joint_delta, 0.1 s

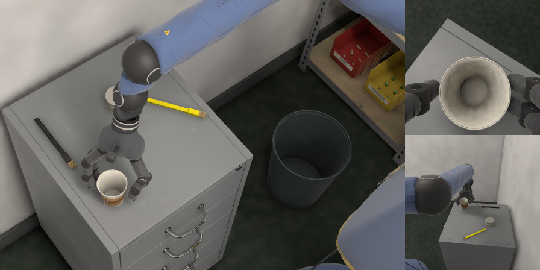R joints 87 -9 -102 81 -56 12 152, 600 433 72, -22 36 -91, 86 50 -1, 76, tips 0 -50 176, 15 49 178, -15 49 178. Torso joints 720. Camera -2 795 1540, 34 -36 -86, -63 -78 8

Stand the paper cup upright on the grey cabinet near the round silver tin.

R495498498497503494498491t500505495i500495496m500495496
